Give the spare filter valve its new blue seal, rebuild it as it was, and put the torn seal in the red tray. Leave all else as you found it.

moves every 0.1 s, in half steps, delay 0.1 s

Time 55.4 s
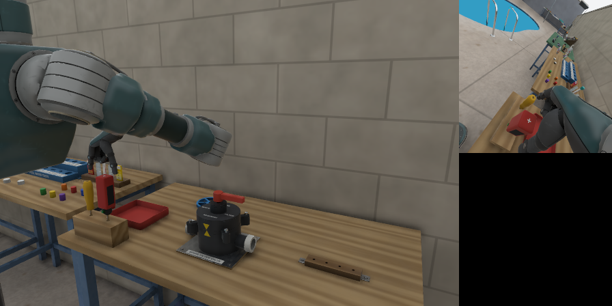C514 R398572500498600495413501549070t515490623i516605624m506544581r490541581l479539584e486541446

Rm500500498r500500497l500502493
R498496499t500508502i500498501m500500499r500500496l500501495
R508482498501504498500t500512502i500492502l500500497
R525470494502512497500t500512501i500489502
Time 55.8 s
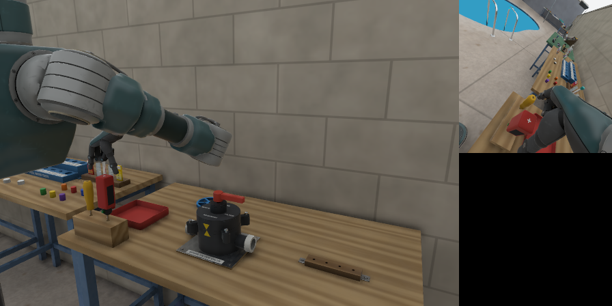C514 R398572500498600495413501549070t515489623i515605624m506544575r490540569l479539561e486541446

R556488484503520495500t500509499i500488500
R585516478504526493500t500509493i500489494
R600534473506530494500t500511487i500490489
R601536474506532494500t500511484i500489484
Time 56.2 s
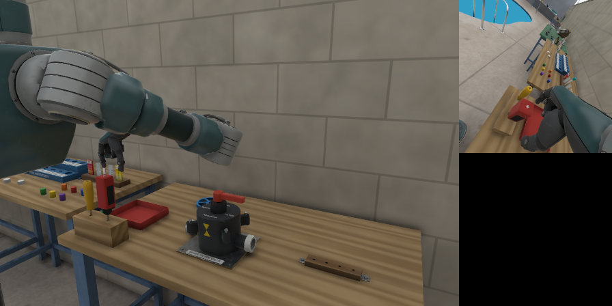C514 R410570497501600497420502561046t515505623i516589624m506544574r490540567l479539560e495540439

R599538474504532493500t501509488i501490488
R598536476504530493500t501511494i501490494e552498412
R598536476505530491500t501510498i501491498
R599538474505530491500t501508500i500497500
